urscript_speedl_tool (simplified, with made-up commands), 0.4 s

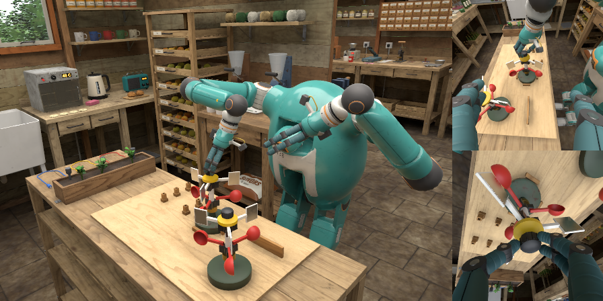R -65 479 1073, -39 92 -1, -22 -10 -97, 26, tips 0 -20 144, 12 23 147, -12 25 146. L 157 332 899, -61 62 49, 69 11 71, 126, tips 0 75 145, 12 -74 147, -12 -74 147. Base. Camera 715, -1 36 93, 100 3 0

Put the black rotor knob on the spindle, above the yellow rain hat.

right: speedl(in_tool([0.000, 0.000, 0.000, 0.00, 0.00, 0.00]), a=5)
right: rq_move(187)
right: set_thumb([0.000, -0.007, 0.000])
right: set_index([0.000, 0.005, 0.000])
right: set_middle([0.000, 0.006, 0.001])
left: speedl(in_tool([0.000, 0.000, 0.000, 0.00, 0.00, 0.00]), a=5)
left: rq_move(0)
left: set_thumb([0.000, 0.000, 0.000])
left: set_index([0.000, 0.000, 0.000])
left: set_middle([0.000, 0.000, 0.000])
set_base([0.000, 0.000, 0.000])
